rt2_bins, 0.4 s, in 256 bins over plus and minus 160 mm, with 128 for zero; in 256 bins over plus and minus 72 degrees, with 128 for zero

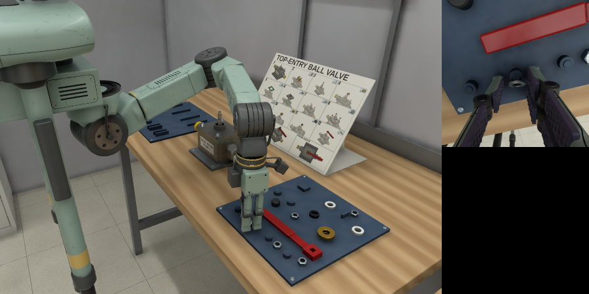R 459 -321 21, 0 0 -100, -27 -96 0, 29. Base. Camera 73 -834 534, 46 76 -46, 85 -52 0

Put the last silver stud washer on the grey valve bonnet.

0 128 128 127 128 128 128 217 128 128 128
